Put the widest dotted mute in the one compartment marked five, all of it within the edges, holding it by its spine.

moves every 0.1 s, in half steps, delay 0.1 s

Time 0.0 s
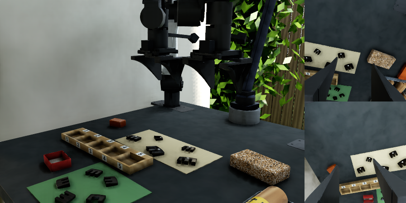C514 R509540467501600502561501421075 L543539427502600501560500420075

hold
R497498503 L493504498497502506500
R493496510 L482510498491506514500
R488494514 L469518497487508524500
R484494518497500500500 L458524497484512529500
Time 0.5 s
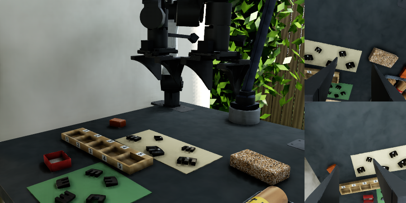C514 R509540467501600502561501421075 L541540427497600498559500419075

R484494521 L446524496481512532500
R484494524 L438526496480512534500
R486492522 L434528495480512534500
R484492524497500500500 L435528493480512534487
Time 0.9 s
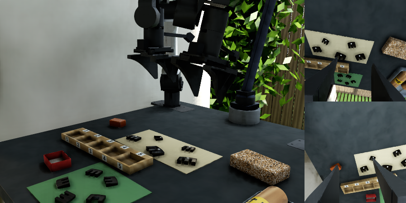C514 R506539470501600502561501421075 L531546426477597488553502415075

R484492524 L434526492480512534500
R483494525 L434528495480512534500
R484494524497498500500 L434532495480512534500
R484494524 L436542495480512531500
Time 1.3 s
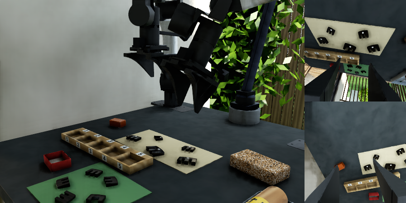C514 R503539474501600501561500421075 L518551425457588479547502412062

R486494522 L443546496480510528500
R488494522500500500500 L452550496480510525500
R494496520501500499500 L463550497483508520500
R497496517 L476550495487506513500
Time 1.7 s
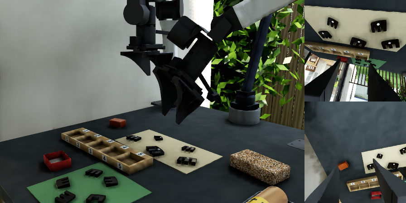C514 R501538477501600501561500421075 L508558425439575473541501409062

L486544494491504508500
L492536494493504504500
L497524497
hold
